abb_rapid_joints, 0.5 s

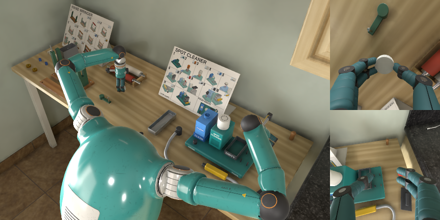R joints 75 112 -32 129 -96 69 -32, 491 -364 251, 64 -8 -77, -12 -99 0, 51, tips 0 -35 145, 12 34 146, -12 34 146. L joints 87 95 -68 91 -80 84 51, 487 473 85, -1 1 -100, 83 55 -1, 32, tips 0 25 145, 12 -25 146, -12 -23 146. Torso joints 413. Base. Camera -437 -585 1219, 56 45 -69, 63 -78 0
T_ROB_R: MoveAbsJ [74.5,112.3,-32.1,128.6,-95.6,69.2,-32.5], vmax, fine, tool0;
T_ROB_R: g_MoveTo 51.1;
T_ROB_R: Set_thumb [0.0,-34.5,145.5];
T_ROB_R: Set_index [11.5,33.8,146.3];
T_ROB_R: Set_middle [-11.5,33.7,146.2];
T_ROB_L: MoveAbsJ [87.3,95.5,-67.5,91.0,-79.9,84.5,50.8], vmax, fine, tool0;
T_ROB_L: g_MoveTo 31.7;
T_ROB_L: Set_thumb [0.0,24.7,144.5];
T_ROB_L: Set_index [11.5,-25.4,146.3];
T_ROB_L: Set_middle [-11.5,-22.8,146.0];
Set_torso [413.1];
Set_base [0.0,0.0,0.0];

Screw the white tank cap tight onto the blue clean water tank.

T_ROB_R: MoveAbsJ [74.5,112.3,-32.2,128.6,-95.6,69.1,-32.5], vmax, fine, tool0;
T_ROB_R: g_MoveTo 51.9;
T_ROB_R: Set_thumb [0.0,-34.8,145.5];
T_ROB_R: Set_index [11.5,34.1,146.3];
T_ROB_R: Set_middle [-11.5,33.9,146.2];
T_ROB_L: MoveAbsJ [96.2,86.3,-66.8,99.7,-80.8,90.9,72.7], vmax, fine, tool0;
T_ROB_L: g_MoveTo 16.4;
T_ROB_L: Set_thumb [0.0,-7.4,129.5];
T_ROB_L: Set_index [11.5,2.6,135.3];
T_ROB_L: Set_middle [-11.5,2.2,135.9];
